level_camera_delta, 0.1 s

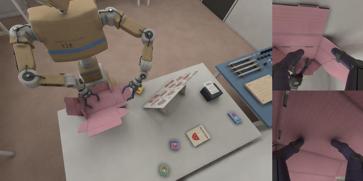R -314 1004 431, 33 91 -25, 62 -1 78, 60, tips 0 -39 146, 0 38 146. L -63 965 482, -57 73 -38, 53 -2 -85, 60, tips 0 39 146, 0 -38 147. Base. Camera 1023, 2 88 48, 100 -2 0

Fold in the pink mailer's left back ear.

R499508500500501501497t500504500i500500501 L510505484512487506501t500500500i500500500 B500500500
